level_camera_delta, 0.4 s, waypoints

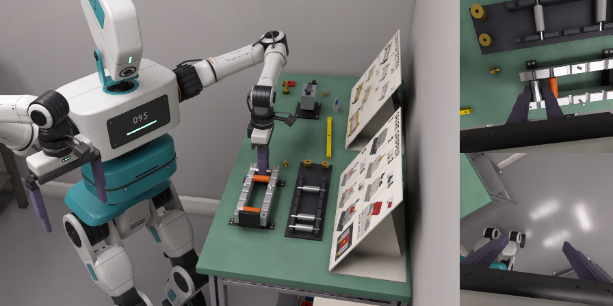R -379 811 973, 0 100 0, -74 0 -67, 128. L 56 1054 1427, 0 100 0, -22 0 -97, 28. Base. Camera 1956, -3 57 82, 100 5 0

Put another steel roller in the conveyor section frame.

L503474498500500500500 B500500500
